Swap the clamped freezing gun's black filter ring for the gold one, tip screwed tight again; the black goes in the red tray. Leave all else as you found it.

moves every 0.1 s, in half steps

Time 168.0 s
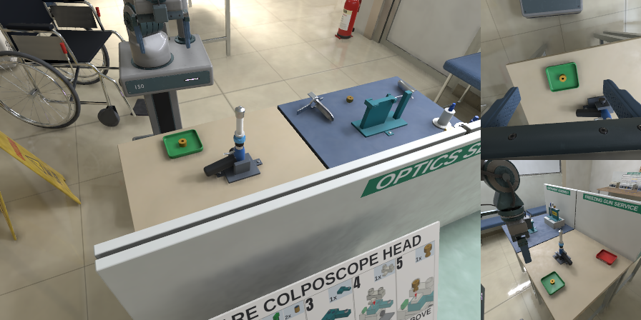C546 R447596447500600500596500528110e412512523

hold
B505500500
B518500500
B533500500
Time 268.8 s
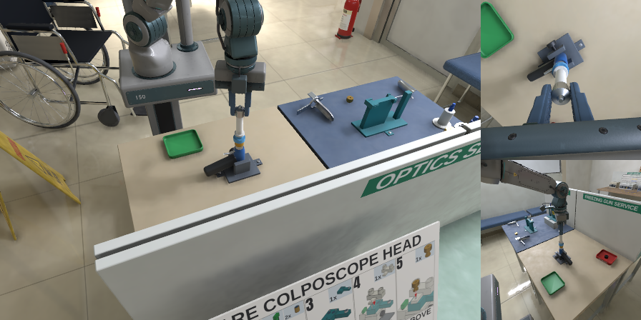C546 R499614402501600500599499483023e468533480

R501500498499614502500
R498500499499616502500
R498500499499616502500
R498500499500616500500
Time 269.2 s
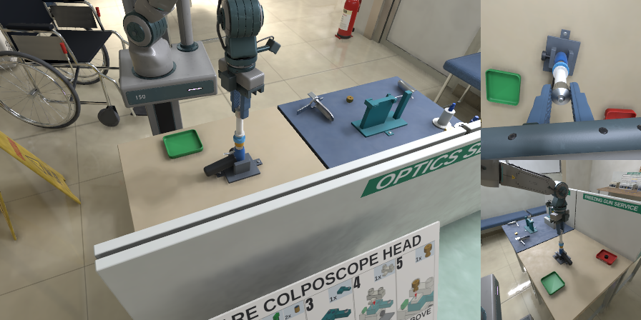C546 R499614402500600500555500416023e474536484

R498500499500616500500e536526513
R498500499499614502500
R498500499499614502500
R498498499500616500500
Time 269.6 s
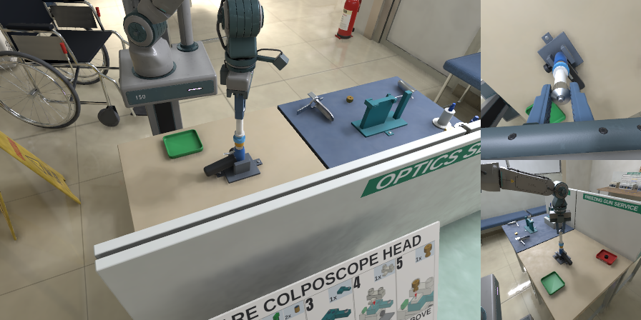C546 R499615401500600500476500403023e481542486

R498498499500616500500
R498498499500616500500e535534510
R497498501500616500500
R499498502500608500500
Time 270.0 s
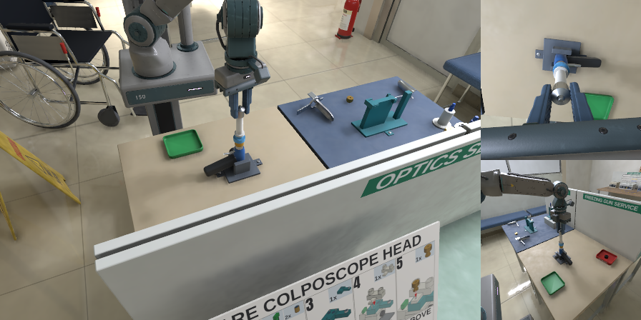C546 R499615401500600500412501452023e488548488

R499498502499568502500
R499498502499526502500
hold
hold
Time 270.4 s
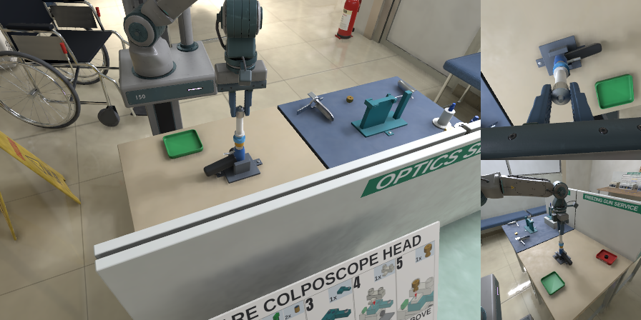C546 R499615401500600500402500481023e490550488

R499498502500500500512
hold
hold
R498502499499500502500
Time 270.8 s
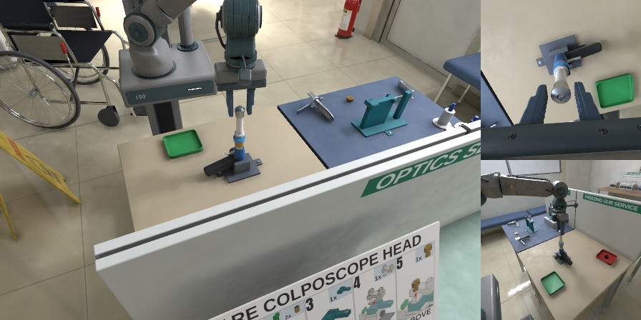C546 R499614402501600500402501481035e489550489

R499502497499492502500
R500500500500454500500
R500498500500412500500
R497498501500390500500e475472493
